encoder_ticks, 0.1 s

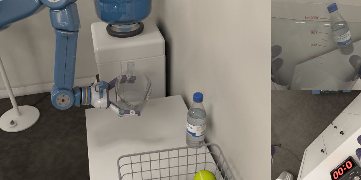R joints 161 0 86 0 -73 -90, 547 -225 442, 0 0 -100, 0 100 0, 126, tips 0 -75 146, 12 74 147, -12 74 147. L joints 121 29 126 26 91 51, 511 477 195, 63 74 -24, 58 -65 -49, 107, tips 0 64 146, 12 -61 146, -12 -60 147. Torso joints 787. Camera 1034 -193 814, -50 65 -57, 82 57 -6
3875,2049,3029,2048,1212,1024,126,0,-75,146,12,74,147,-12,74,147,3420,2383,3484,2341,3084,2629,107,0,64,146,12,-61,146,-12,-60,147,787

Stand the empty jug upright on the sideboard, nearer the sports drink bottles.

3876,2049,3029,2047,1212,1024,126,0,-75,146,12,74,147,-12,74,147,3364,2403,3478,2327,3127,2766,92,0,36,148,12,-36,148,-12,-39,148,787
